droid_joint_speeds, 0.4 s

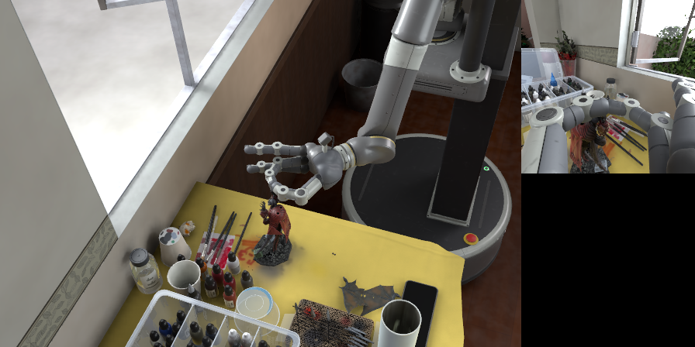R joints -94 46 -10 115 67 -84 106, 287 674 197, 69 73 1, 73 -69 0, 0, tips 0 -9 156, 30 102 173, 0 5 158, -30 96 176. Torso joints 667. Camera -105 1470 1253, 30 -59 -75, -92 -37 -8

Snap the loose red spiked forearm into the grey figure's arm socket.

[0.00, 0.02, 0.00, -0.01, 0.00, -0.01, 0.01, 1.00, 0.000, 0.000, 0.000, 0.000, -0.011, 0.004, 0.000, 0.000, 0.000, 0.000, 0.000, 0.000, -0.001]
